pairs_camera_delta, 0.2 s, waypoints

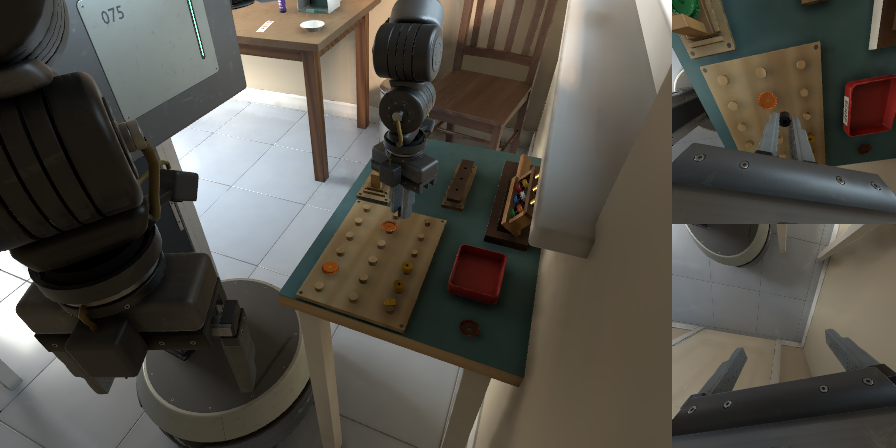R -133 124 347, 5 74 67, 100 -3 -4, 110. L 121 -29 790, 5 75 66, 67 46 -58, 15. Camera 588, -5 -75 -66

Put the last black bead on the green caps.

R: position x=+1 y=+0 z=+0 rotation rx=-0.1 ry=+0.0 rz=+0.0 | L: position x=-8 y=-44 z=+36 rotation rx=-0.3 ry=-5.9 rz=-5.0 grip=-15
